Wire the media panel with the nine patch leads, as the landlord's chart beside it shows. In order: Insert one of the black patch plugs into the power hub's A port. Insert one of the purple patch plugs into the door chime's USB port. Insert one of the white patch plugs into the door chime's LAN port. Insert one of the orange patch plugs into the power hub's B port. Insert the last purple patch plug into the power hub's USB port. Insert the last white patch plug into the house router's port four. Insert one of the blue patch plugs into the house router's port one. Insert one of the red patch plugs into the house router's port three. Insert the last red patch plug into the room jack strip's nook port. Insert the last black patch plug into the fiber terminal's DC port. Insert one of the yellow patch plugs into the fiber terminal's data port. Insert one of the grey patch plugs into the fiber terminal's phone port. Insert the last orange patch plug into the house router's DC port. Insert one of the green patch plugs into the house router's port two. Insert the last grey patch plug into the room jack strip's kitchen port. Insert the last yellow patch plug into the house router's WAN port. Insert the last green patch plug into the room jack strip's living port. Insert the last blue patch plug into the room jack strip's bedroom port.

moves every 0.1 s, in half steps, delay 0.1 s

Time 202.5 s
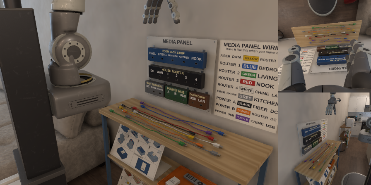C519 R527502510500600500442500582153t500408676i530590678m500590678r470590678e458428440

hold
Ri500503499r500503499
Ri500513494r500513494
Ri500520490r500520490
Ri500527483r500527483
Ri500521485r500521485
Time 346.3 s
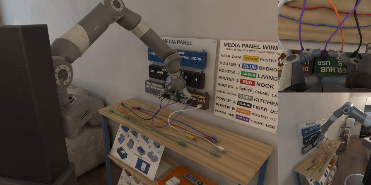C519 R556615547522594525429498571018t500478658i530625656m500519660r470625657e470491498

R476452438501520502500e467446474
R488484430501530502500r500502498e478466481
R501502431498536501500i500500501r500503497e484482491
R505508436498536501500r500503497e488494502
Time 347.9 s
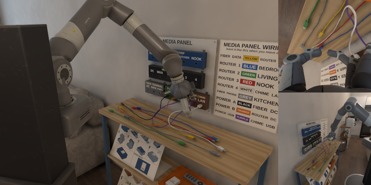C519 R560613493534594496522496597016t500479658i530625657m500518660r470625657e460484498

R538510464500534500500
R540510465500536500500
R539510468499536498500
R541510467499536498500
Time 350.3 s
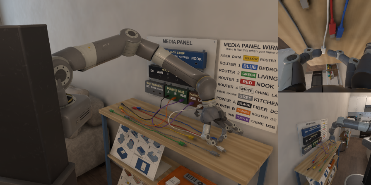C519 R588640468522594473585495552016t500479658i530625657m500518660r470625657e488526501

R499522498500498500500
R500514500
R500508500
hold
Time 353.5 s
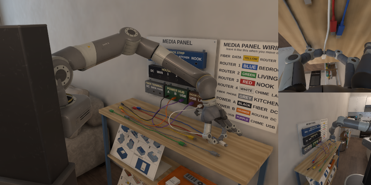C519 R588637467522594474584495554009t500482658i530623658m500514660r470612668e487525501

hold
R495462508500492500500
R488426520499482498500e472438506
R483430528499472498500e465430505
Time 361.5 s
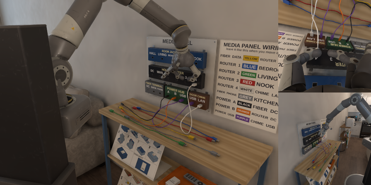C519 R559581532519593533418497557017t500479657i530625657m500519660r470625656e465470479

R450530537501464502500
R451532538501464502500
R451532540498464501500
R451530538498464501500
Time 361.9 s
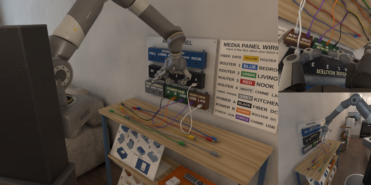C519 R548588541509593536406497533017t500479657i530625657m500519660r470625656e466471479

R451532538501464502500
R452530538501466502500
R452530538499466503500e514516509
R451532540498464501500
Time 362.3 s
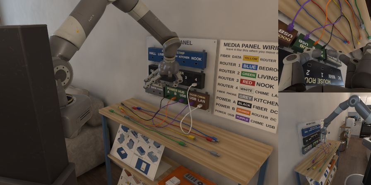C519 R537595549499593536400496506017t500479657i530625657m500519660r470625656e468474482

R455530539500464500500
R451532538501464502500
R451530538501464502500
R452532538500466500500
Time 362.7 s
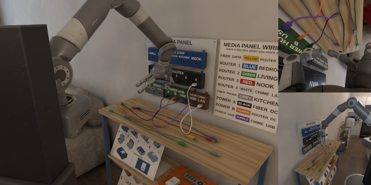C519 R526602558488593534403496478017t500479657i530625657m500519660r470625656e470478486

R453530540500466500500
R452530538498464501500
R451530538498464501500
R451532540500464500500
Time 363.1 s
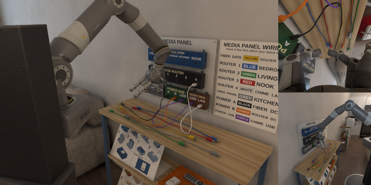C519 R515609566479594528412495452017t500479657i530625657m500519660r470625656e471484491

R453532540500464500500
R452532538500466500500
R453536540500466500500
R456544543500466500500e504552533
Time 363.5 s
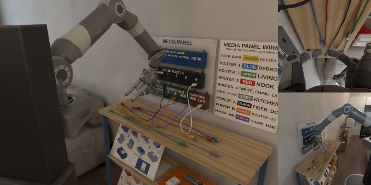C519 R504616574472594521429495430017t500479657i530625657m500519660r470625656e471492498

R475564540498474501500e511570534
R496580534500484500500e517580532
R504564522502492499500e513562523
R506536510e508534510
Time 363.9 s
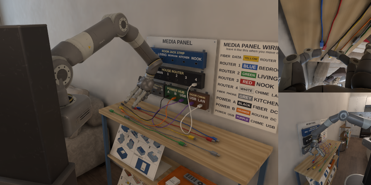C519 R500631582469594515442494418017t500479657i530625657m500519660r470625656e473507506

R504514505
R503508501
hold
hold
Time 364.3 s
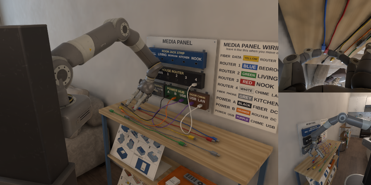C519 R501634584469594516443495418017t500479657i530625657m500519660r470625656e474513507

hold
hold
R493524505500498500500
R487546509498496501500
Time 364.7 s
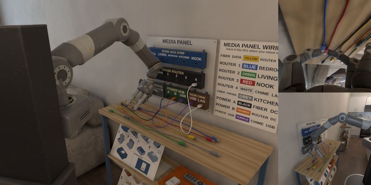C519 R501634584469594516442495418017t500479657i530625657m500519660r470625656e474513507

R487548509498496501500
R493536505
R498522501
R498512501
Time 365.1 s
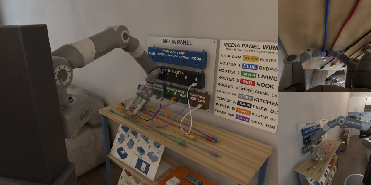C519 R498644585468594514444494417017t500479657i530625657m500519660r470625656e474520510

R498506501
hold
R500504500
Rt500501501
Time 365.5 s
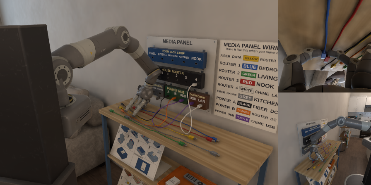C519 R498645585468594514444494417017t500479657i530625657m500519660r470625656e474521510

hold
Rm500499501
Rt500504501m500496501
Rt500505500m500495500
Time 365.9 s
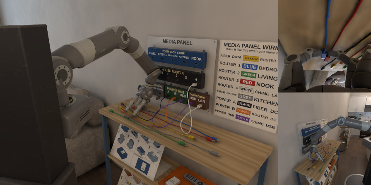C519 R498644585469594514444494417016t500480658i530625657m500519660r470625656e474521510

Rm500498500
Rt500501500m500501500
Rt500504497i500497503m500490495r500497503
Rt500509494i500493506m500481490r500493506
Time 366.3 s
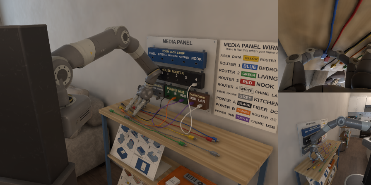C519 R498644585469594514444494417011t500484658i530625657m500518660r470625656e474521510

Rt500513491m500475485r500493506
R500494500t500514491i500493506r500492506
R500484500i500492506m500476486r500492506
R499476503i500492506m500476486r500492506
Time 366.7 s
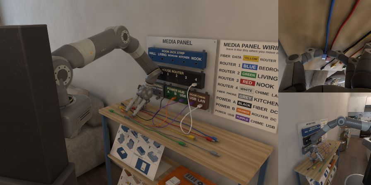C519 R498644585468594514444494417009t500484658i530620661m500515659r470616664e474521510

R498474501t500515490i500492506r500492505
R500474500i500492505m500476485r500492505
R502478499i500492505r500492505
R500486500i500492505r500492505
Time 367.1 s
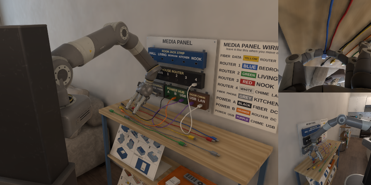C519 R498638585469594515444494417009t500483658i530609669m500515660r470606671e473517510

Ri500492505r500493504
Ri500492504r500496502
hold
Ri500509495r500509494
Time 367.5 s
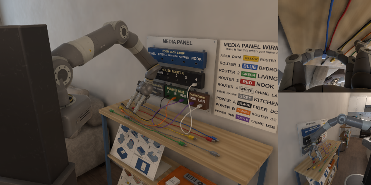C519 R498637585469594514444494417009t500483658i530599674m500515660r470599675e472516509

Ri500515491r500515491
Ri500514491r500514491
Ri500514490r500514490
Ri500513489r500513489
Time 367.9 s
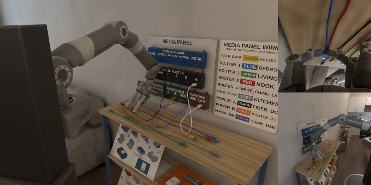C519 R498637585469594514444494417009t500483658i530613666m500515660r470613666e472516509

Ri500511491r500511491
Rr500507494
hold
hold
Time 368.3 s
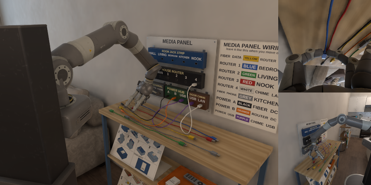C519 R498637585469594514444494417009t500483658i530627655m500515660r470626656e472516509

hold
R500456494e499464487
R497416486e492428475
R499408475502510499500e486414469
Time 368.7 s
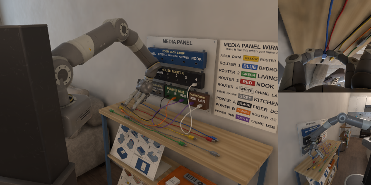C519 R498631584469594515444494417009t500483658i530627655m500515660r470626655e472513508

R500428466500520500500e485420467
R507448469498526501500
R515464477500532500500
R516474481501534502500
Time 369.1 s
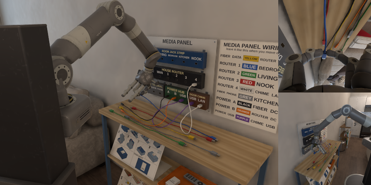C519 R499616578472594520431495428009t500483658i530627655m500515660r470626655e469495501

R519476482501534502500
R519478482500534500500
R517478483500534500500
R517476483500534500500
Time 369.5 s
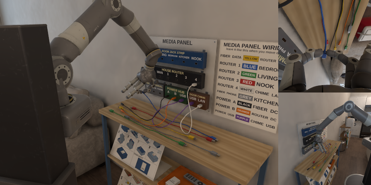C519 R503611574478594528414495449009t500483658i530627655m500515660r470626655e467487497

R517476483500534500500
R517478483500534500500
R516478481500534500500
R516476481499534498500
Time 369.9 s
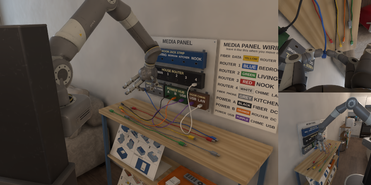C519 R507606570486593533404495473009t500483658i530627655m500515660r470626655e463481493

R517476483499534498500
R518476485500534500500
R517478483500534500500e483478483
R518478480499534498500
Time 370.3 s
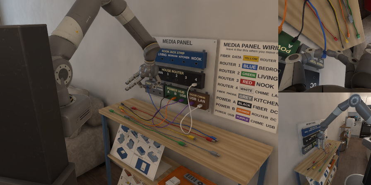C519 R511601567495593536400495499009t500483659i530627655m500515660r470626655e458475491

R519476482499534498500
R517476483500534500500
R515476483500534500500
R517478483499534498500
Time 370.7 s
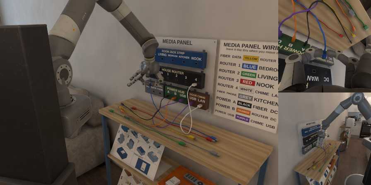C519 R516596563505593536404495526009t500483659i530627655m500515660r470626655e453471488

R518478485499534498500
R518478485499534498500
R520476484499536498500
R523478487500536500500
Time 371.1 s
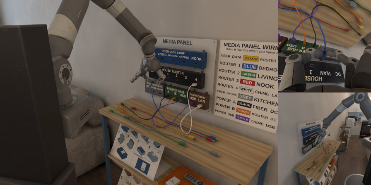C519 R520591559515593533414496551009t500483659i530627655m500515660r470626655e447468488

R528484494500532500500
R537498513499522498500
R544508530499512498500
R531510525
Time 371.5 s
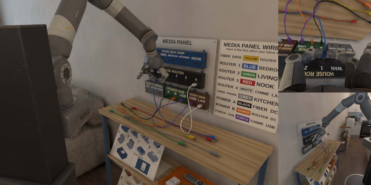C519 R527589560522593529426496567009t500483659i530627655m500515660r470626655e443470491

R515504511
R503498503
R501500502
hold
